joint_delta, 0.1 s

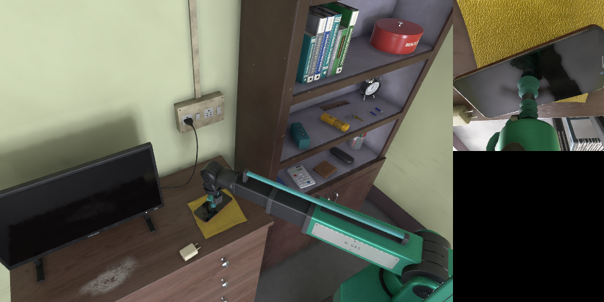R joints -32 90 107 107 0 -90 22, 640 364 58, 0 0 -100, 17 -99 0, 0. Torso joints 668. Camera -18 688 1035, 63 -37 -68, -49 -87 1

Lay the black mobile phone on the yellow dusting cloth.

R513476496496498524487500
